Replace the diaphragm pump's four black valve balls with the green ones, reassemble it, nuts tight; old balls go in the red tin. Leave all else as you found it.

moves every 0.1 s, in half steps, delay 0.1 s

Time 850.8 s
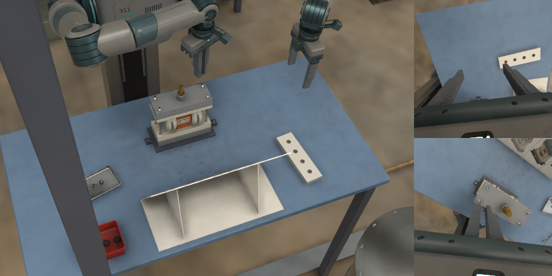C554 R507823551499600500430499429012e430759515 L587829559499600500536500407098e607785637

hold
hold
hold
hold
hold
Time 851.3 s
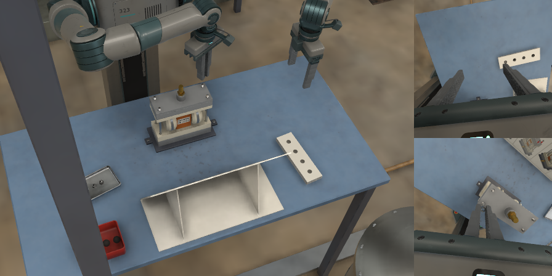C554 R509827553500600500433500426012e433762515 L587829558500600500536500407098e607785638

hold
L496498501
R494498501 L494498499
L492496499
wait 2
L496498501
hold
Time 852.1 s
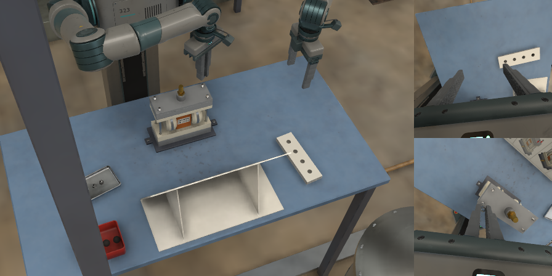C554 R508827553500600500433500426012e432762515 L586829558500600500536500407098e607785637

hold
R498518502
R498536502
R498548502
R498546502
R498534502
